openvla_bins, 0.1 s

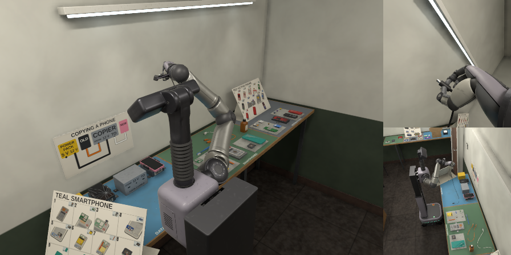R -128 -240 1171, -35 35 87, -10 -93 34, 1, tips 17 28 90, 16 46 91, 5 39 52, -8 37 47. Base. Camera 917, -5 -90 -44

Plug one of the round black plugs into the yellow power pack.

129 145 124 117 134 131 1 128 129 127 128 128 127 128 128 128 128 128 128 128 128 128
